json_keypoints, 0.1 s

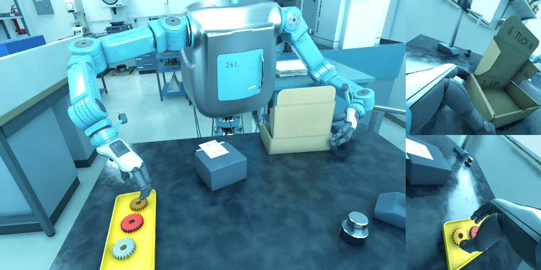R 496 -475 67, -1 0 -100, 86 51 -1, 57, tips 15 11 124, 21 83 125, 4 82 126. L 436 178 41, -29 -87 -41, -95 32 0, 96, tips 15 22 118, 21 -112 120, 4 -111 122. Base. Camera 1023 -439 477, -84 25 -48, 32 94 -8
{"right": {"points": [496.4, -475.4, 187.2, 462.8, -495.2, 67.4, 528.5, -455.7, 67.0], "thumb": [14.8, 10.8, 124.2], "index": [20.7, 82.6, 125.5], "middle": [4.2, 82.5, 125.5]}, "left": {"points": [470.8, 281.5, 89.7, 380.6, 196.3, 41.0, 490.5, 159.1, 41.0], "thumb": [15.3, 21.6, 117.5], "index": [21.4, -112.0, 120.4], "middle": [4.1, -111.5, 121.6]}, "base": [0.0, 0.0, 0.000]}

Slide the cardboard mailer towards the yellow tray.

{"right": {"thumb": [15.2, 10.4, 123.9], "index": [20.7, 83.2, 125.5]}, "left": {"points": [471.9, 276.3, 89.7, 383.3, 189.5, 41.0, 493.8, 154.2, 41.0], "thumb": [15.3, 12.6, 120.5], "index": [20.4, -101.0, 124.4], "middle": [4.1, -107.2, 123.1]}, "base": [-0.1, 0.0, 0.000]}
